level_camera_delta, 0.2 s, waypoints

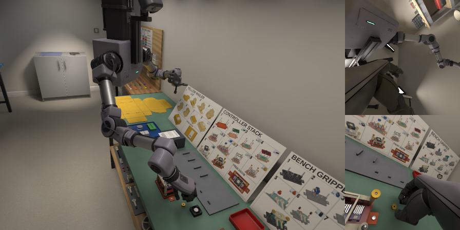R 92 670 598, -1 100 0, 100 1 5, 25, tips 15 27 125, 22 67 125, 5 67 125, -11 40 66, -27 37 60. L 70 378 1256, 50 -18 -85, 83 39 40, 96, tips 15 12 123, 26 -105 124, 5 -106 125, -16 -106 122, -40 -102 103. Base. Camera 727, 3 44 90, 100 -7 0

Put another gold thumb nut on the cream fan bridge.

R503516494500486499499i500500500m500500500r500500499l500500500 L500500500t500500500i500500500m500500500 B500500500
